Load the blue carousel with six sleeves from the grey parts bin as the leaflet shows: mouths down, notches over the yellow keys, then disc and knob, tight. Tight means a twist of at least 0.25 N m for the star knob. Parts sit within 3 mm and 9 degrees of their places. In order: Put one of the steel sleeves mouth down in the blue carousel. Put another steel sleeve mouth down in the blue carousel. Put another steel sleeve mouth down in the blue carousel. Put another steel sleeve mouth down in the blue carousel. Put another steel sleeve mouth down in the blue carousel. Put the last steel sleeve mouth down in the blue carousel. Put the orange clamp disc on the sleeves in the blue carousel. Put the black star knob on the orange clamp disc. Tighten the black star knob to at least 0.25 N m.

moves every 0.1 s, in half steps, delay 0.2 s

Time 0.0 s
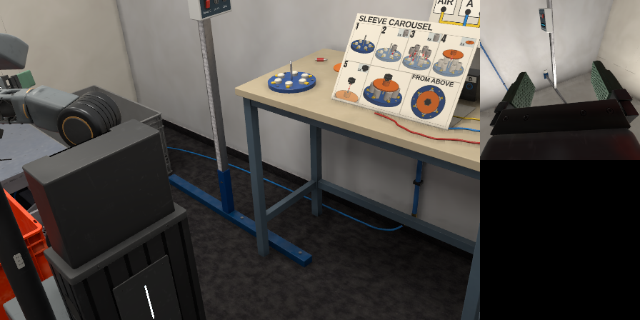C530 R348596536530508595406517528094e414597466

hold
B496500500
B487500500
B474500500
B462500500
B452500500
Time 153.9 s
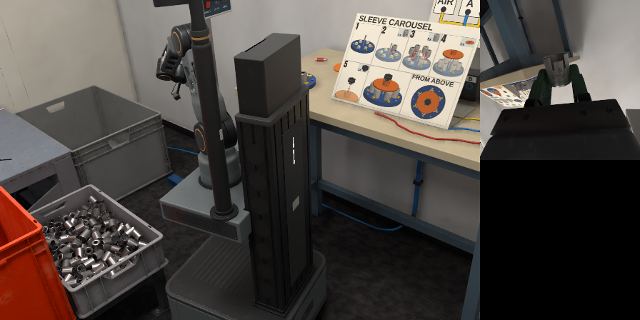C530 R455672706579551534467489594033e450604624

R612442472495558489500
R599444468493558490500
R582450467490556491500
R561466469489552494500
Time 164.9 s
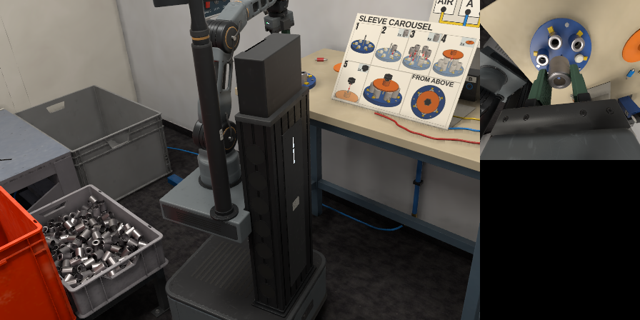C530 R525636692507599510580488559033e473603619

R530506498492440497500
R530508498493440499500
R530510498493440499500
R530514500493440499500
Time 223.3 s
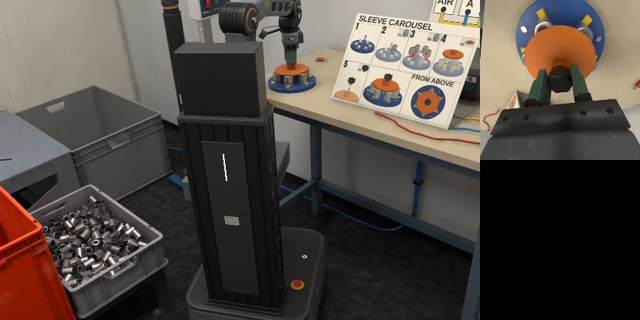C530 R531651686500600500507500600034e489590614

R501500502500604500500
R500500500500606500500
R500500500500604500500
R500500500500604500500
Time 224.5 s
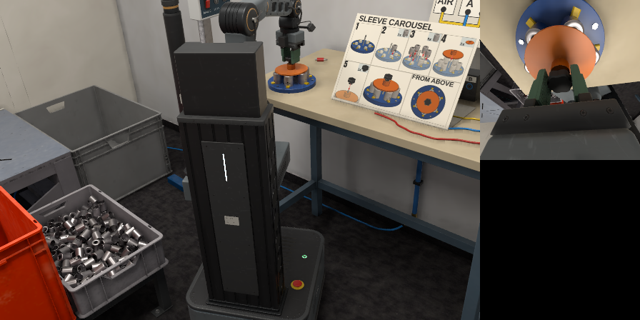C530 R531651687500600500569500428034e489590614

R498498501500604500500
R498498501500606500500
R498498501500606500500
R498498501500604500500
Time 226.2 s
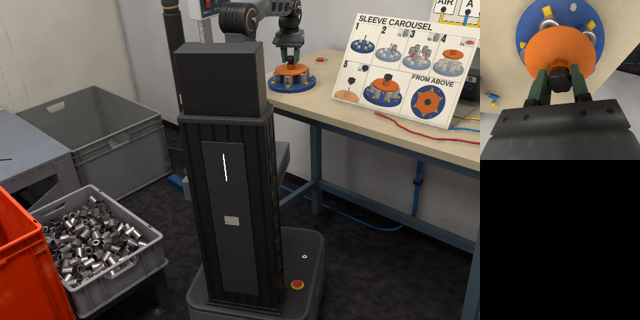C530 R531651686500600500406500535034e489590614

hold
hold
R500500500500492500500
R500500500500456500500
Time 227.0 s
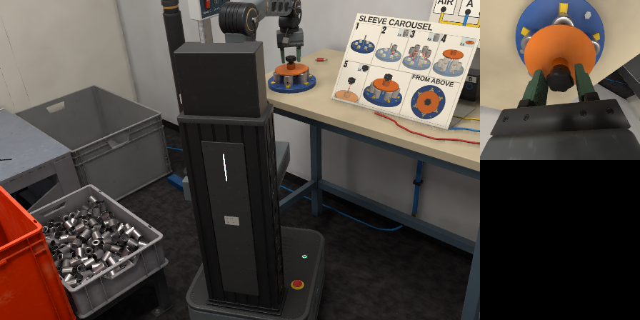C530 R531651687500600500400500492046e489590614

R500500500500396500500
R500500500500396500500
R498500501500396500500
R498500501498396501500
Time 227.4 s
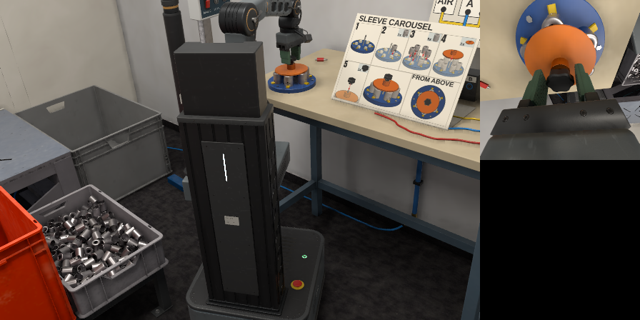C530 R531651687500600500437500423046e489590614

R500500500498396501500
R502500499501396502500
R500500500501396502500
R500500500500396500500
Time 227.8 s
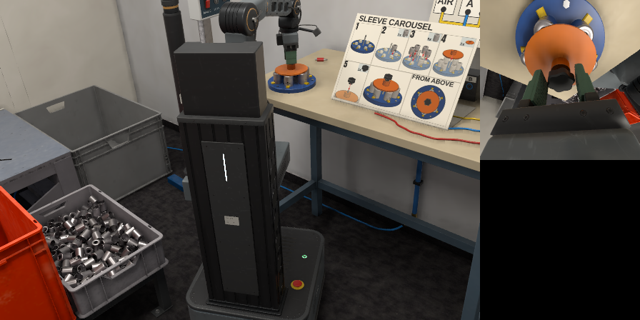C530 R531651687500600500512500401046e489590614

R500500500500394500500
R500498500500394500500
R500498500500396500500
R500500500500396500500
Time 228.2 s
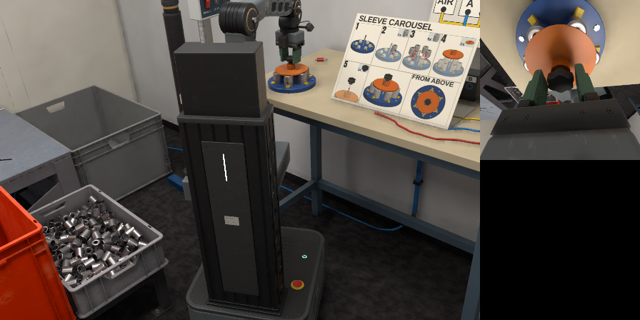C530 R531651687500600500580500440046e489590614

R500500500500396500500
R500500500500398500500
R500500500500396500500
R500500500500396500500
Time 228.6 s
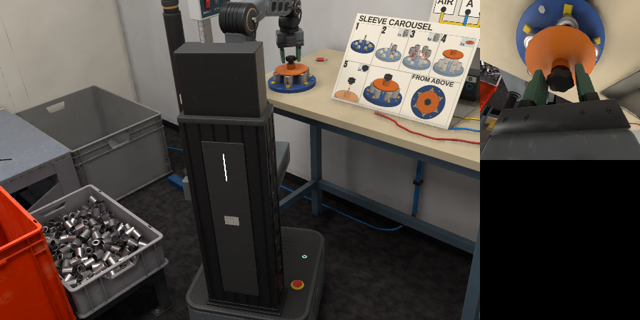C530 R531651687500600500600500506046e489590614

R500500500500396500500
R500500500500396500500
R500500500500396500500
R500500500500396500500
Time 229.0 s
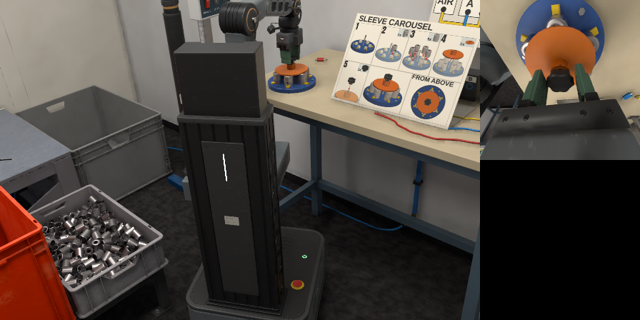C530 R531651687500600500556500583046e489590614

R500500500500402500500
R500500500500440500500
R500500500500480500500
hold
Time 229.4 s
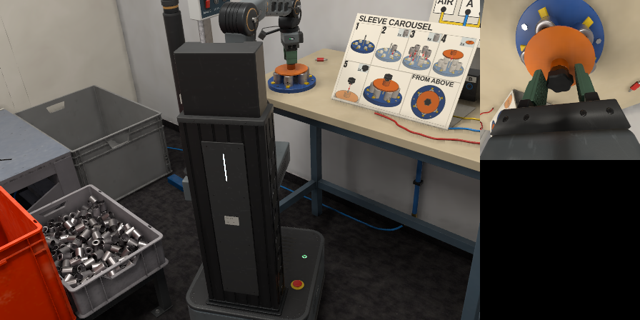C530 R531651687500600500486500599046e489590614

hold
R500500500500502500460
R500500500500500500460
R500500500500500500460
hold
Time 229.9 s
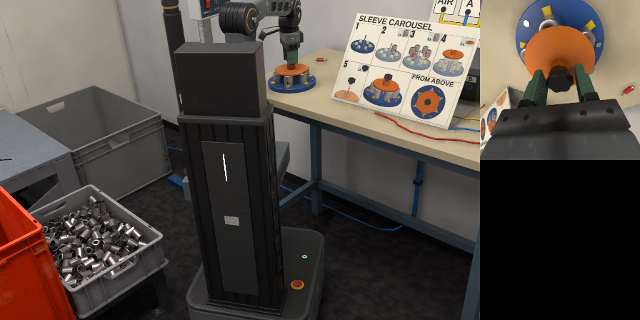C530 R531651687500600500483500599046e489590614

hold
R500500500500500500463
R501500502
hold
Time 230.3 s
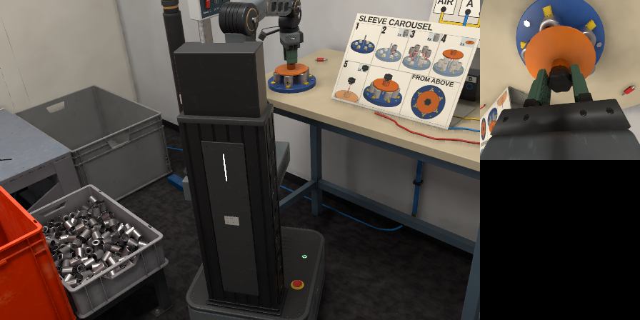C530 R531651686500600500483500599034e489590614

R501500502500508500500
R501500502500544500500
R501500502500584500500
R501500502500602500500
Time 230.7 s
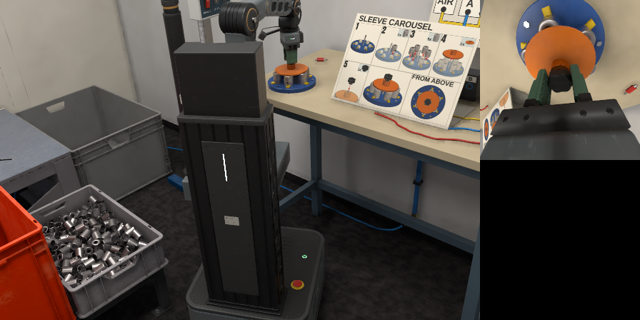C530 R531651686500600499490501600034e489590614

R501500502502606499500
R501500502502604499500
R500500500500604500500
R500500500500606500500
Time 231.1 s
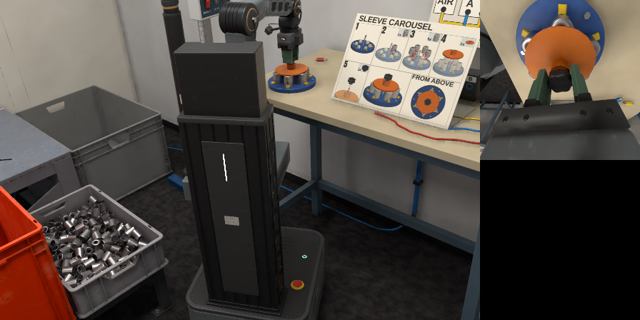C530 R531651687500600500562500579034e489590614

R500500500500604500500
R500500500499604498500
R500500500499604498500
R500500500499606498500
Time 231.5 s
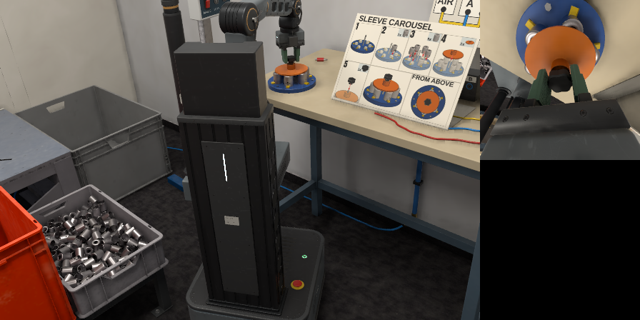C530 R531651687500600500600500510034e489590615

R498500501499604498500
R498500501499604498500
R498498501499604498500
R498498501497604499500
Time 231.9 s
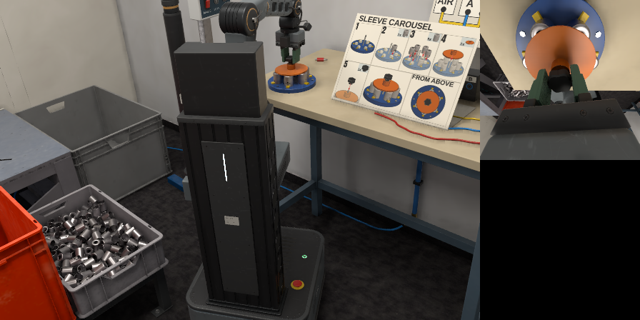C530 R532651687500600500576501435034e489590614

R498498501498604501500
R498498501498604501500
R498498501498604501500
R496498502498604501500
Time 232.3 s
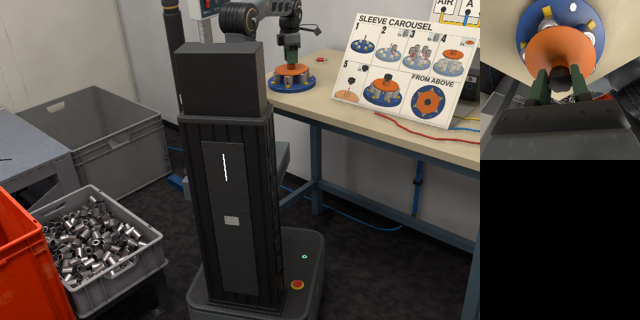C530 R532651687500600501505501400034e489590614

R496498502498604501500
R497498503498604501500
R497498503498604501500
R497498503498604501500
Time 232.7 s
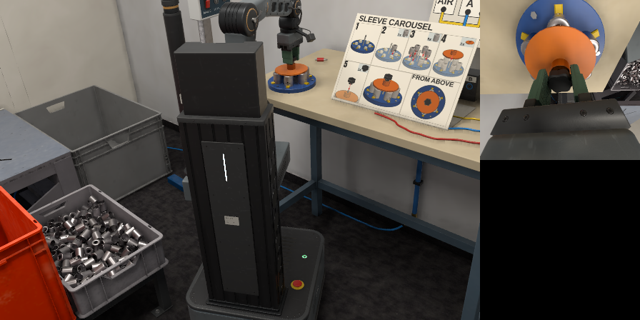C530 R532651686500600501432501427034e489590614

R497498503498604501500
R499498503499604503500
R499498503501598502500
R499498503501560502500
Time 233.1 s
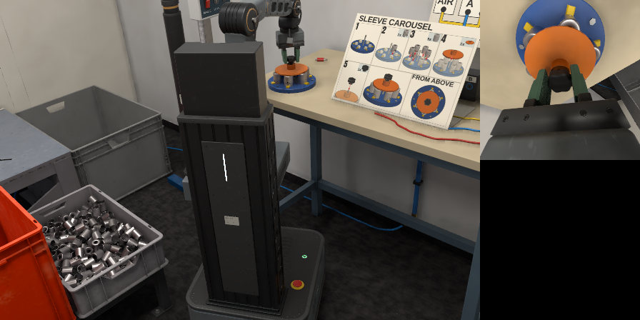C530 R531651686501600500400501498034e489590614

R499498503501520502500
hold
hold
R499498503501500502512
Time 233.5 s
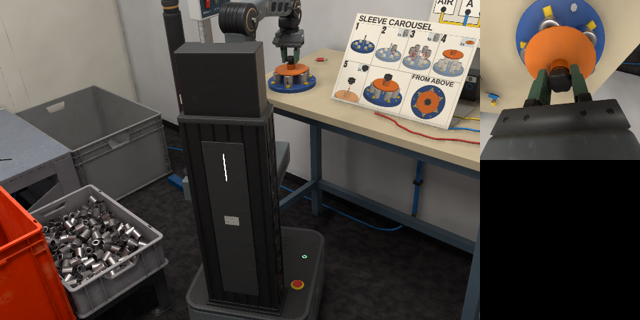C530 R531651686501600500406501535034e489590614

hold
hold
hold
hold
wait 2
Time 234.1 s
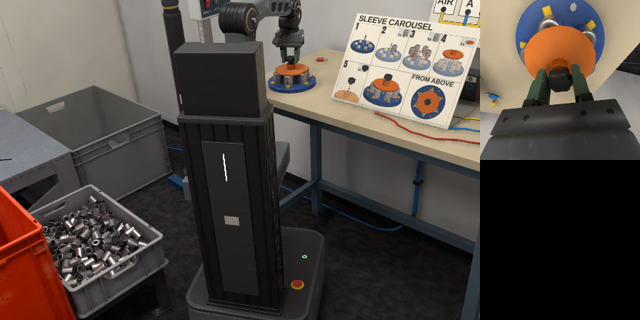C530 R531651686500600500406500535041e489590614

hold
R501500497500492500500
R501500497500454500500
R500500500500416500500
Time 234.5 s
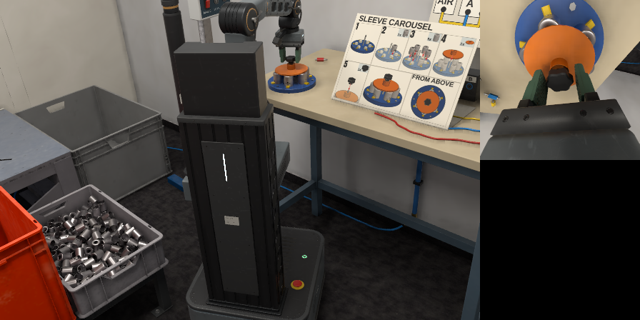C530 R531651687500600500406500534046e489590614

R500500500500398500500
R500500500500394500500
R500500500500396500500
R498500501500396500500
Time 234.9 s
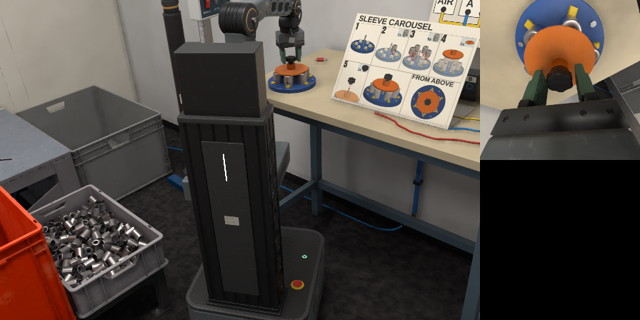C530 R531651686500600500404500472046e489590614

R500500500500396500500
R500498500500394500500
R500500500500396500500
R500500500500396500500
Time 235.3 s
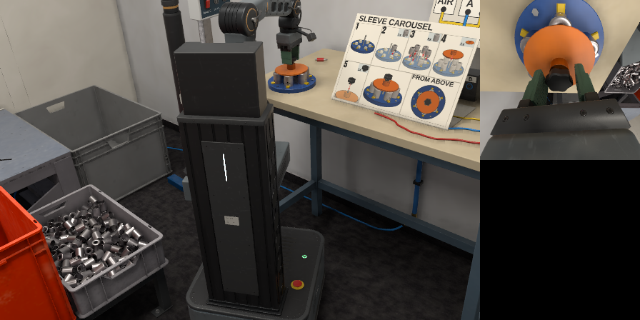C530 R531651686500600500454500411046e489590614

R500500500500396500500
R500500500500398500500
R500500500500396500500
R500500500500396500500
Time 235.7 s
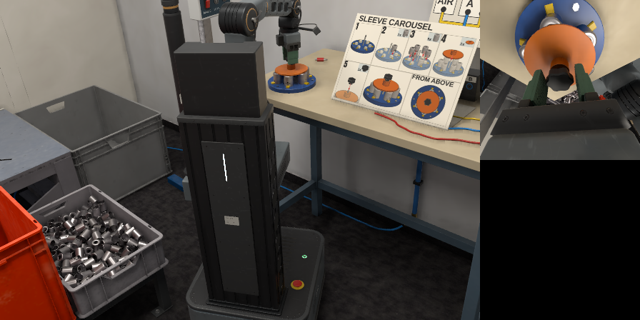C530 R531651686500600500532500405046e489590614

R500500500500396500500
R500500500500396500500
R500500500500396500500
R500498500500396500500
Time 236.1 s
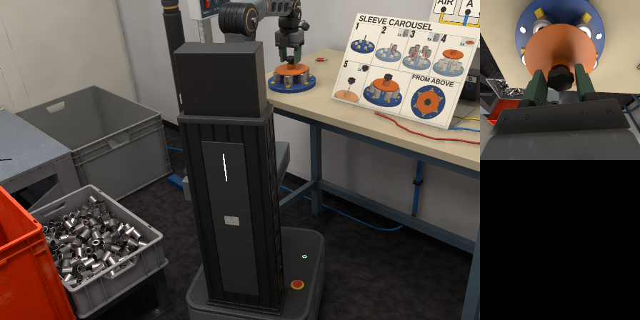C530 R531651686500600500591500458046e488590614

R500498500500396500500
R500500500500396500500
R500500500500396500500
R500500500500396500500
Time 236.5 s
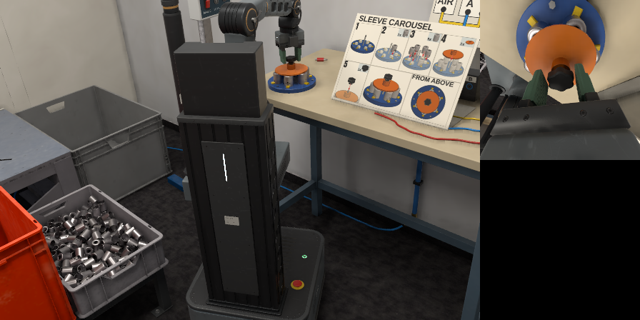C530 R531651686500600500596500526046e488590614

R500500500500396500500
R500500500500396500500
R500500500500396500500
R500500500500402500500
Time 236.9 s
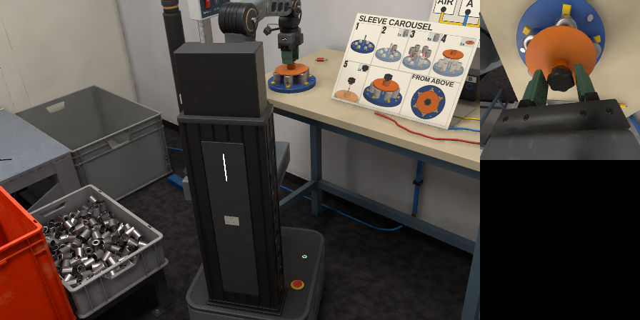C530 R531651686500600500539500592046e489590614

R500500500500440500500
R500500500500480500500
hold
hold
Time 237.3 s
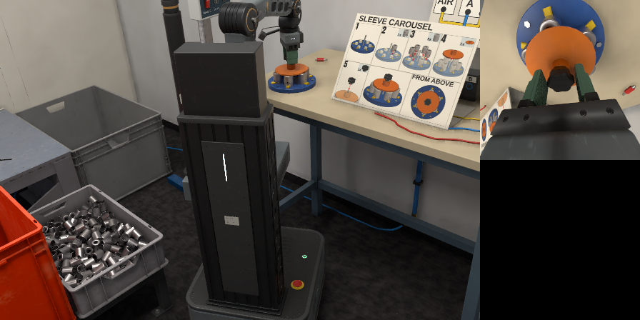C530 R531651686500600500483500599046e489590614

R500500500500502500460
R500500500500502500460
R500500500500500500460
R502500499500500500460
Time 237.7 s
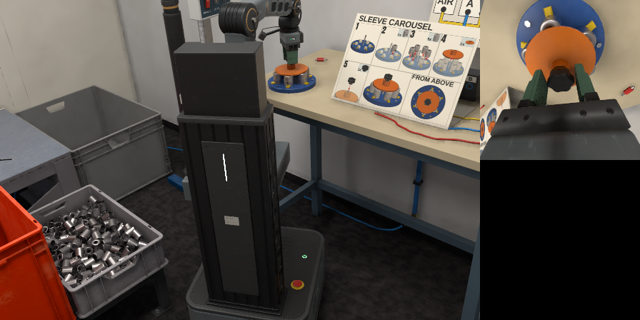C530 R531651686500600500483500599046e489590614

R502500499500500500465
hold
R502500499500508500500
R502500499500546500500
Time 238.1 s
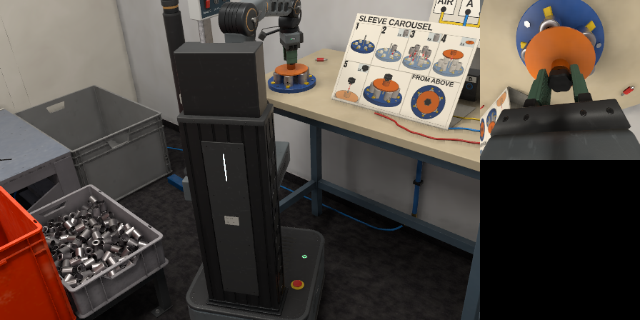C530 R531651686500600500483500598034e489590614

R502500499500584500500
R502500499500602500500
R501500497500606500500
R503500497500606500500
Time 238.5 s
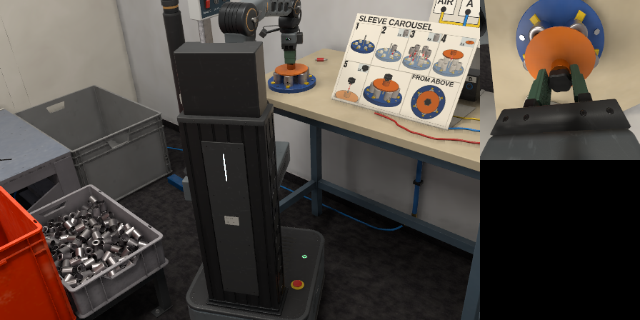C530 R531651687500600500526500597034e489590614

R503500497500606500500
R501500497498606501500
R500500496498606501500
R500500496498604501500
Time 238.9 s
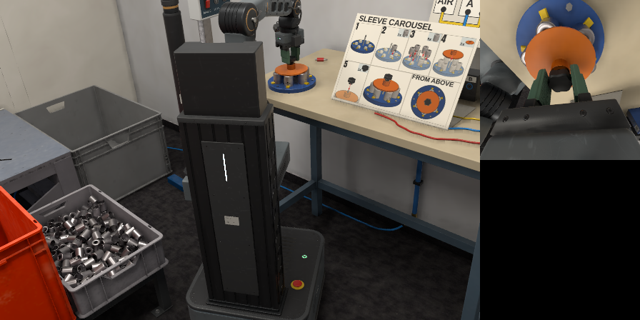C530 R531651687500600500588500548034e489590614

R500500496498606501500
R500500496498608501500
R498500494498606501500
R498500494498604501500
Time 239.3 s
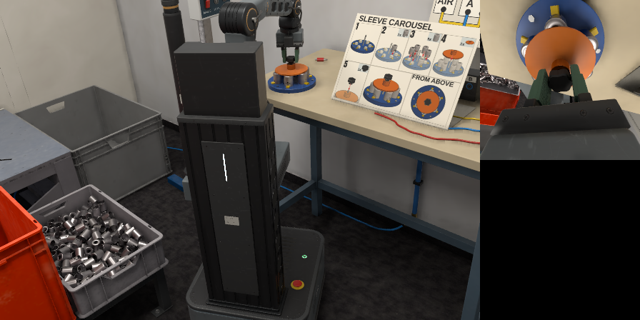C530 R532651687500600501595500470034e489590614

R496500495498606501500
R497498497498608501500
R497498497498608501500
R497498497498606501500
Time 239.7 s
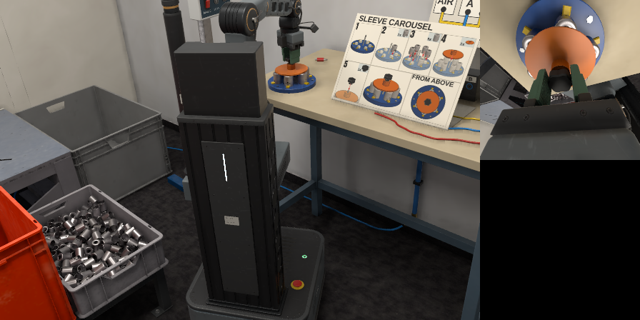C530 R532651687500600500545500411034e489590614

R497498497500606500500
R495498498500606500500
R496498500500606500500
R496498500500604500500
